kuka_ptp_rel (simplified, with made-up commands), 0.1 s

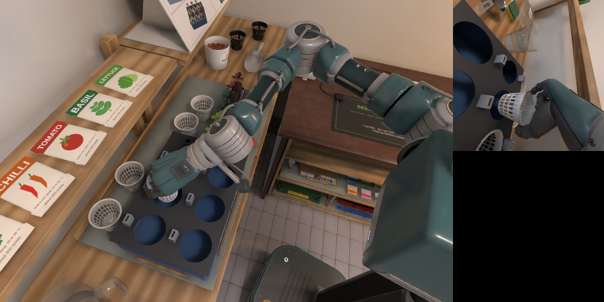R joints 91 22 -97 111 41 -57 17, 540 118 181, 60 -14 -79, 23 97 0, 49, tips 15 4 124, 15 92 126, 6 44 69, -10 41 61, -22 40 55. Torso joints 680. Base. Camera 277 320 731, 26 -53 -81, -87 -50 5

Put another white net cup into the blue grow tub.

PTP_REL {A1 -1.49, A2 0.04, A3 -0.60, A4 -0.03, A5 -2.59, A6 0.22, A7 0.73}
GRIP(34.3)
